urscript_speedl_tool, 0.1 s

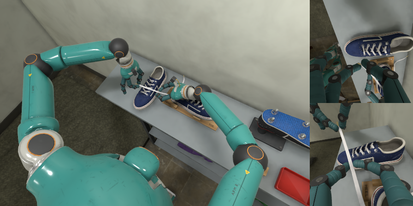R -52 801 445, -74 54 40, 53 12 84, 30, tips 0 -32 145, 12 -8 133, -12 37 146. L -164 746 461, 10 99 -5, 73 -4 69, 31, tips 0 8 145, 12 -72 146, -12 -7 146. Base. Camera 1693, -9 90 42, 99 10 0

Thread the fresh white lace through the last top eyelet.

speedl(in_tool([0.000, 0.000, 0.000, 0.00, 0.00, 0.00]), a=5) # right
rq_move(200) # right
set_thumb([0.000, 0.045, 0.010]) # right
set_index([0.000, 0.000, 0.000]) # right
set_middle([0.000, 0.000, 0.000]) # right
speedl(in_tool([0.000, 0.000, 0.000, 0.00, 0.00, 0.00]), a=5) # left
rq_move(195) # left
set_thumb([0.000, 0.000, 0.000]) # left
set_index([0.000, 0.000, 0.000]) # left
set_middle([0.000, 0.000, 0.000]) # left
set_base([0.000, 0.000, 0.00])
